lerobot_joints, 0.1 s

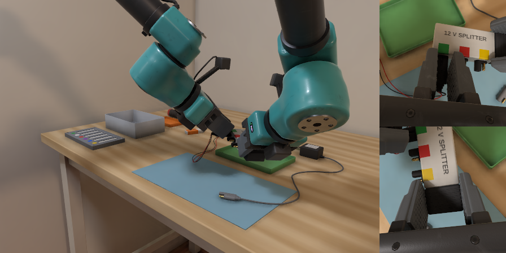R joints -1 51 82 46 41 82, 723 -109 86, 25 74 -63, 90 -41 -12, 39. L joints -21 50 93 62 -17 94, 718 -23 110, 73 -24 -64, -44 -88 -18, 16. Camera 275 -462 279, 60 75 -26, 78 -62 1
{"right_j1.pos": -1.1, "right_j2.pos": 50.6, "right_j3.pos": 81.7, "right_j4.pos": 46.3, "right_j5.pos": 40.6, "right_j6.pos": 82.1, "right_grip.pos": 42, "left_j1.pos": -21.4, "left_j2.pos": 50.4, "left_j3.pos": 93.1, "left_j4.pos": 62.1, "left_j5.pos": -17.4, "left_j6.pos": 94.0, "left_grip.pos": 17}

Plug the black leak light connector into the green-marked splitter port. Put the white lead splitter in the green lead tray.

{"right_j1.pos": -1.2, "right_j2.pos": 50.4, "right_j3.pos": 82.0, "right_j4.pos": 46.5, "right_j5.pos": 38.9, "right_j6.pos": 82.8, "right_grip.pos": 31, "left_j1.pos": -21.4, "left_j2.pos": 50.1, "left_j3.pos": 93.4, "left_j4.pos": 62.9, "left_j5.pos": -17.4, "left_j6.pos": 93.3, "left_grip.pos": 0}
